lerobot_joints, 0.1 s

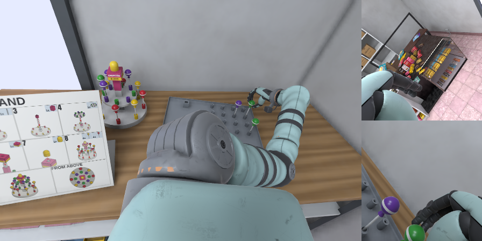R joints -43 21 106 68 102 -77 -29, -257 -734 102, 14 -31 -94, 38 -86 34, 21, tips 13 22 104, 20 55 106, 5 55 105. L joints 106 93 -55 112 135 -113 84, 414 292 457, 1 0 -100, -100 0 -1, 81, tips 13 10 103, 18 -89 104, 3 -90 105. Torso joints 281. Base. Head -85 44. Camera 41 -83 564, 1 -72 -69, -99 -9 8
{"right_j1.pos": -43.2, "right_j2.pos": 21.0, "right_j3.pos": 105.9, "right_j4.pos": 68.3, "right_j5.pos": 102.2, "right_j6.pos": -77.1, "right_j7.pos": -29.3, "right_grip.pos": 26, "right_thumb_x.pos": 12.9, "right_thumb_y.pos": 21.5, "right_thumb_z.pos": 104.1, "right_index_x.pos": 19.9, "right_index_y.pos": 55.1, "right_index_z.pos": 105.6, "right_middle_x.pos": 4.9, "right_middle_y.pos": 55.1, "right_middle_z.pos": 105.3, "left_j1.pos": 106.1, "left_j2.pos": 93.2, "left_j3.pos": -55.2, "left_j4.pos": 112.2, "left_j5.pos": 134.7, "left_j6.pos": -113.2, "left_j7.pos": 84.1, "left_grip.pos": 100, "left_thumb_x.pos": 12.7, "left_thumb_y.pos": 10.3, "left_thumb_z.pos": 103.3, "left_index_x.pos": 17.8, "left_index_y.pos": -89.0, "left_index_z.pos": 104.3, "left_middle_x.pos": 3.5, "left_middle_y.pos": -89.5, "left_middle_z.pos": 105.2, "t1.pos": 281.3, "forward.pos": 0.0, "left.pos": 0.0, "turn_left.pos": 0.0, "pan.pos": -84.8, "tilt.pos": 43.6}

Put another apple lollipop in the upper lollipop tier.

{"right_j1.pos": -44.4, "right_j2.pos": 19.5, "right_j3.pos": 105.6, "right_j4.pos": 73.6, "right_j5.pos": 103.2, "right_j6.pos": -79.1, "right_j7.pos": -24.8, "right_grip.pos": 8, "right_thumb_x.pos": 13.7, "right_thumb_y.pos": 29.7, "right_thumb_z.pos": 102.4, "right_index_x.pos": 19.0, "right_index_y.pos": 50.1, "right_index_z.pos": 104.5, "right_middle_x.pos": 4.9, "right_middle_y.pos": 51.3, "right_middle_z.pos": 103.5, "left_j1.pos": 106.1, "left_j2.pos": 93.2, "left_j3.pos": -55.2, "left_j4.pos": 112.2, "left_j5.pos": 134.7, "left_j6.pos": -113.3, "left_j7.pos": 84.1, "left_grip.pos": 100, "left_thumb_x.pos": 12.7, "left_thumb_y.pos": 10.3, "left_thumb_z.pos": 103.3, "left_index_x.pos": 17.8, "left_index_y.pos": -89.0, "left_index_z.pos": 104.3, "left_middle_x.pos": 3.5, "left_middle_y.pos": -89.5, "left_middle_z.pos": 105.2, "t1.pos": 281.0, "forward.pos": 0.0, "left.pos": 0.1, "turn_left.pos": 0.0, "pan.pos": -84.8, "tilt.pos": 43.6}
